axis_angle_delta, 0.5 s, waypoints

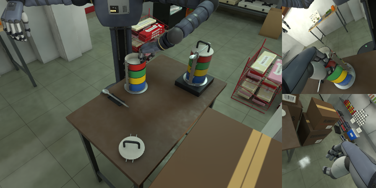R 460 -410 352, -1 0 -100, 99 -15 -1, 26, tips 15 26 125, 21 68 126, 5 67 125, -13 68 121, -28 69 110. L 436 124 174, -8 -17 -98, 42 89 -19, 0, tips 19 -44 123, 21 -57 126, 4 -50 123, -12 -49 121, -27 -53 109. Camera 1277 12 734, -72 8 -69, 10 99 0

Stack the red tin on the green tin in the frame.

right position: 0.0 0.0 0.0; gripper: 2.6; thumb: 0.0 0.0 0.0; index: 0.0 0.0 0.0; middle: 0.0 0.0 0.0; ring: 0.0 0.0 0.0; little: 0.0 0.0 0.0
left position: 0.0 0.1 -0.5; rotation: -0.87 -0.30 -0.40 0.1; thumb: -0.6 -2.6 -1.5; index: -0.2 2.0 -1.0; middle: 0.1 0.6 -0.4; ring: 0.0 0.2 -0.1; little: 0.0 0.2 -0.1
